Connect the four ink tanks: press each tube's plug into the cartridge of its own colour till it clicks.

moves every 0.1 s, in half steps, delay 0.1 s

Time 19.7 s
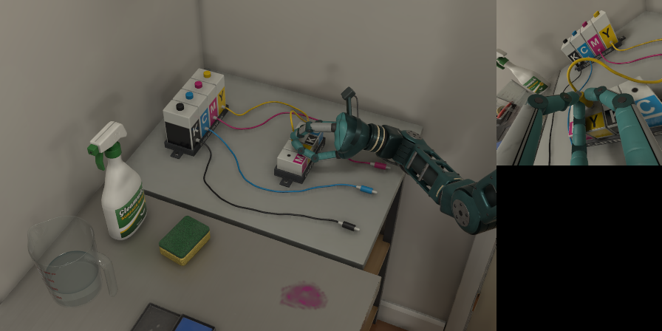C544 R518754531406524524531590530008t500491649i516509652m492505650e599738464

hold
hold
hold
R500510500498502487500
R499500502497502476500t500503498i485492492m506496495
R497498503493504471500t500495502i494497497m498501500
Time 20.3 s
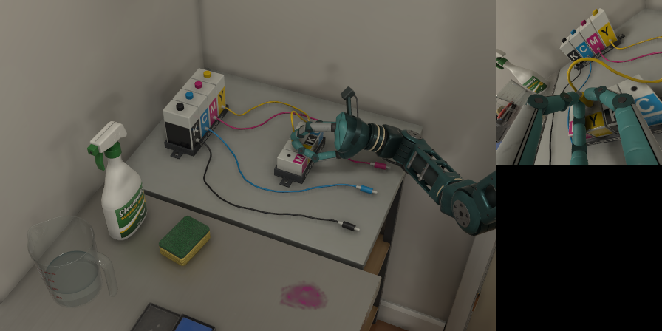C544 R518754531407527524534590528008t500491649i516509652m492505650e599738463

R499500504492506469500t500488503i502501499m491505502
R502500504493506468500t500487504i503502500m490506503
R499498504495504469500t500489503i504502501m491505503
R497496503493506471500t500496501m494503501
R497498503492506469500
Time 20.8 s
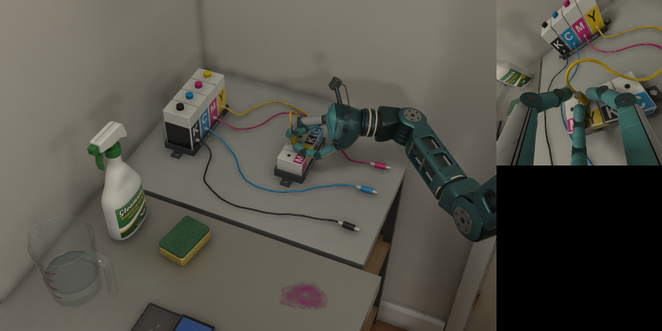C544 R518754532419553525558579522025t500478653i518510652m483510652e599739461

R496494502490502465500t500501500
R495492503488500464500t500501500m500500501
R496492502488502464500m501499500
R497492503487502463500
R496492502487500463500
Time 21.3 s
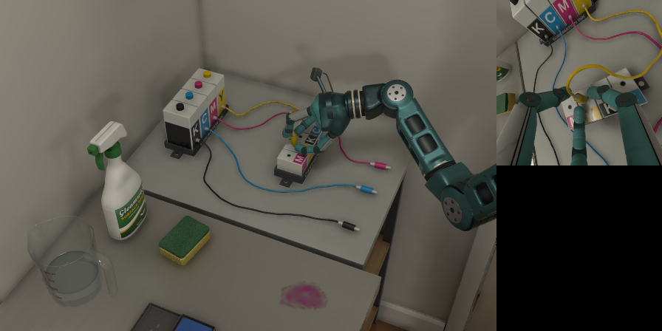C544 R517753533440577521580559513028t500478653i519511653m480511653e594736466

R496492502487500463500
R494494500487500463500
R493492502487500463500
R494492500487498463500
R494494500488498461500
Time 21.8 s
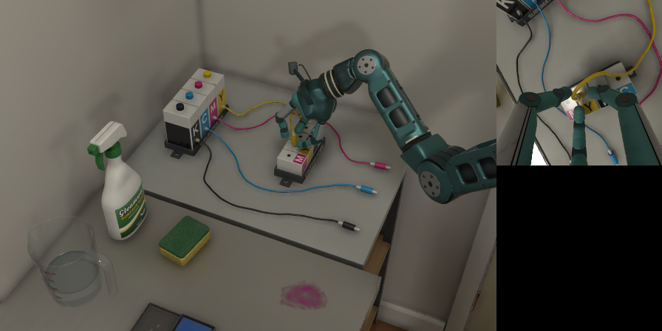C544 R517752533469595510595530508028t500478653i519511653m481511653e583727476

R496494502488500461500
R495494503488500464500
R496496502492500478500
hold
R501500498
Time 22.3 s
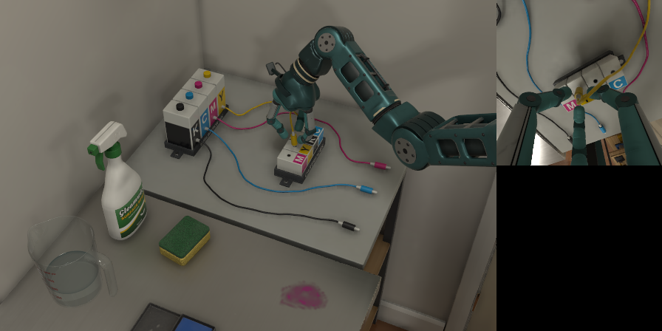C544 R516751533500600500600500507028t500478653i519511653m481511653e571713484

hold
Rt500503500i497498500m503499500
Rt500506500i495497500m504497500
Rm504497500
Rt500506500i495497500m505497500
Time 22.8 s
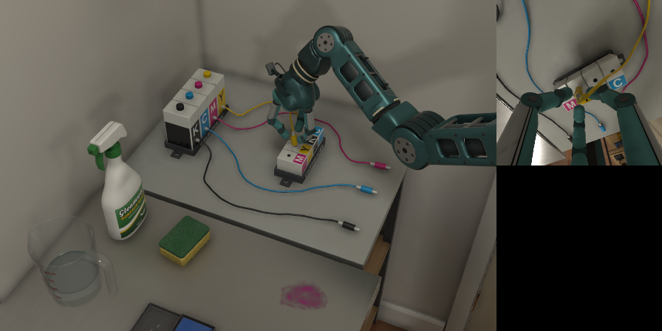C544 R517751533500600500600500507023t500481653i517510653m483510653e571714484

Rt500506500i495497500m505497500
Rt500506500i495497500m505497500
Rt500501500i494497500m505497500
Ri499499499m505497500
Rm505497499
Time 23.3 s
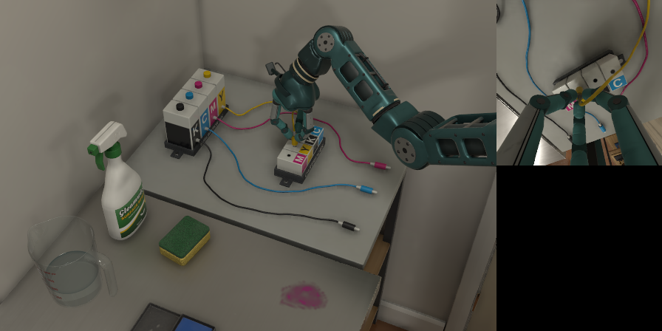C544 R517751533500600500600500507009t500487653i512507654m490506653e571714484

Rt500506497i492495496m505497497
Rt500509497i489493495m507496496
Rt500508497
hold
Rm506497496
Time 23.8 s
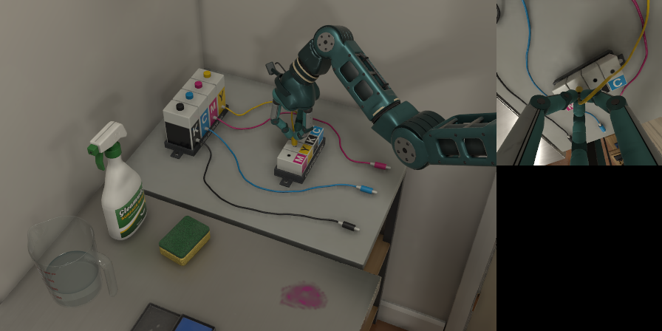C544 R517750533500600500600500507003t500489653i510506653m494504652e571714484

hold
Rm505497497
R501508498
R504514495
R504520495
R504526495
R502532494
R502536494
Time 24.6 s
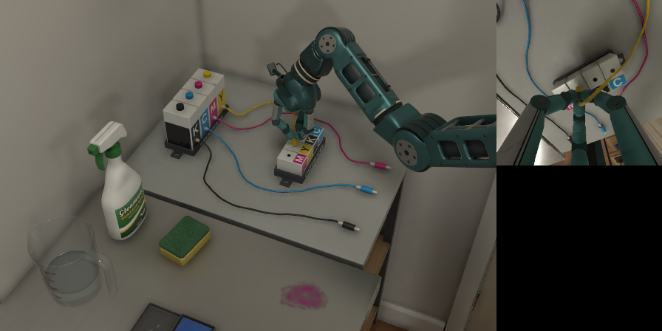C544 R517751533499600501600501507002t500489653i509505653m495503651e572715483

R503536497
hold
hold
R500536497
R504540495
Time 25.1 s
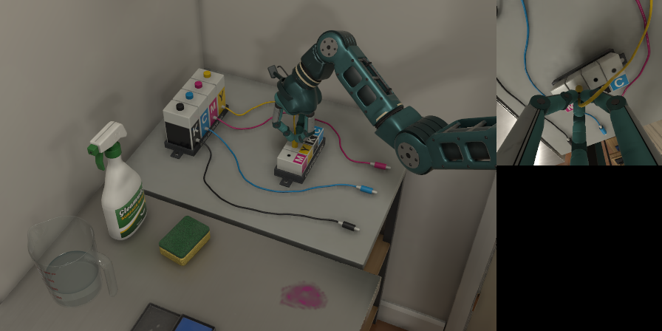C544 R517752532499600502600501507002t500489653i509505653m495503651e572715483

hold
R503540497
hold
hold
R503530497497500497500t500504498i493496497m502499499
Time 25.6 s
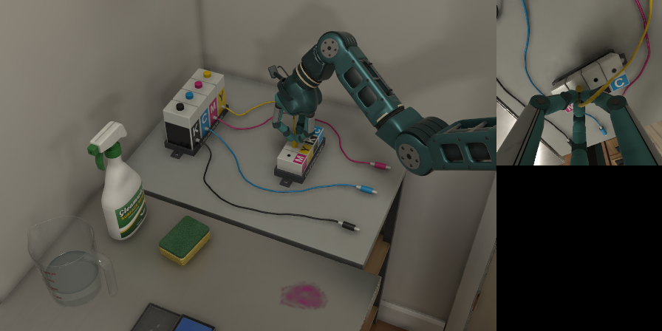C544 R517752532498600502600502507002t500489652i509505652m495503650e573716482

R501522498500500500500t500498499i500500499m495503501
R501512498t500490500i508505500m488507502
R500500500500500500500t500488500i511506500m485508502
R500480500503500503500t500488501i512507501m488507502
R501458496508500509500t500494501i507504501
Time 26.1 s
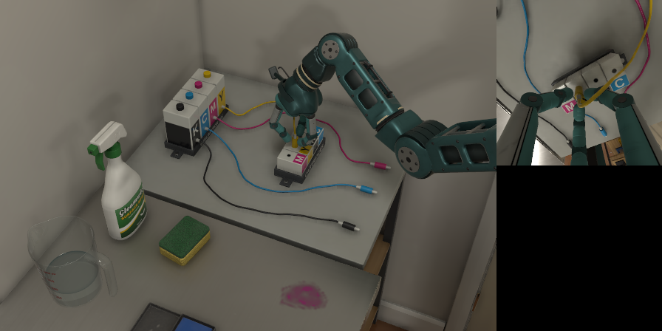C544 R517752532497600503600502507024t500479652i517510652m483510652e573717481

R509436486514500514500t500499500i502501500m498501500
R516420475519500521500
R529426454519502524500
R540450431516502524500
R547486419510504519500
